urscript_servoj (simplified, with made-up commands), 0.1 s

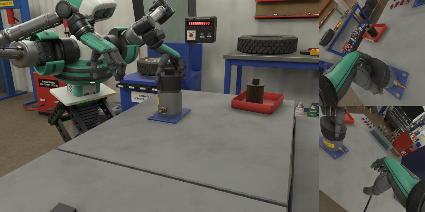R joints 116 64 -80 108 -86 73 -165, 532 -202 204, 1 1 -100, 85 52 1, 70, tips 15 4 125, 21 89 126, 4 90 125, -12 90 122, -28 91 108. L joints 139 12 -119 86 102 -102 132, 535 82 154, -1 -1 -100, -31 -95 2, 96, tips 16 14 122, 21 -102 126, 5 -97 126, -13 -93 122, -28 -95 107. Torso joints 180. Base. Camera 1255 -671 369, -69 66 -30, 69 72 -2
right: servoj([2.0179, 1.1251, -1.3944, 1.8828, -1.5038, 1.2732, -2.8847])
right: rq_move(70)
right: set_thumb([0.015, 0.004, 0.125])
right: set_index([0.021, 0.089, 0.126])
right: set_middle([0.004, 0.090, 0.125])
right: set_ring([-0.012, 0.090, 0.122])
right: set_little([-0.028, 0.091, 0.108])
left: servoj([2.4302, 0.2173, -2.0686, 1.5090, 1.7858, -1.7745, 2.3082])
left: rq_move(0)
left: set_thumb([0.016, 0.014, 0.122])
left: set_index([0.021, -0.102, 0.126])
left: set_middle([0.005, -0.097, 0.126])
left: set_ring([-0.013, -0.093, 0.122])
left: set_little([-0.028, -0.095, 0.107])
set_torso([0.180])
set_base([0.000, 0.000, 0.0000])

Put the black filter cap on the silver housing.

right: servoj([2.0217, 1.1265, -1.3916, 1.8846, -1.5019, 1.2766, -2.8839])
right: set_middle([0.004, 0.089, 0.125])
right: set_little([-0.027, 0.091, 0.109])
left: servoj([2.4688, 0.2866, -2.0603, 1.6407, 1.7076, -1.6668, 2.1646])
left: rq_move(36)
left: set_thumb([0.012, 0.003, 0.123])
left: set_index([0.019, -0.088, 0.129])
left: set_middle([0.006, -0.084, 0.126])
left: set_ring([-0.013, -0.092, 0.122])
set_torso([0.179])
set_base([0.000, 0.000, -0.0002])
